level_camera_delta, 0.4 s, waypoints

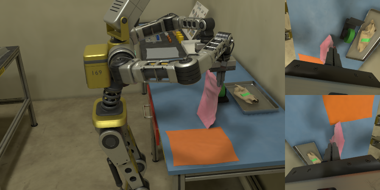R 311 621 1335, -1 100 8, -100 0 -10, 2. L 290 618 1552, 1 100 -7, 99 -1 10, 2. Base. Camera 1713, -3 44 90, 100 6 0

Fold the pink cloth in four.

R497455503502501501498 L501456504498502501498
